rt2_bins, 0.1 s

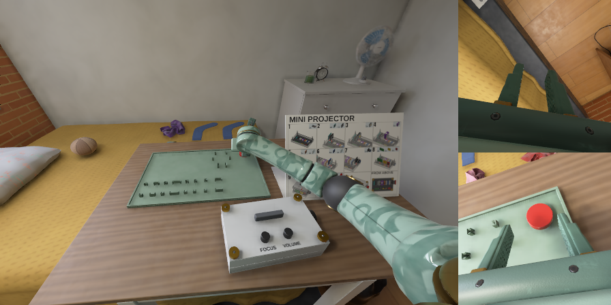R 715 -380 876, 67 -36 -65, -47 -88 1, 61. L 400 437 862, 0 0 -100, -29 96 0, 30. Base. Head -27 35. Camera 191 -40 1284, 73 -37 -57, -45 -89 0

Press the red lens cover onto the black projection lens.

0 128 128 128 128 128 128 114 128 128 128 128 128 128 184 128 128 128 128 128
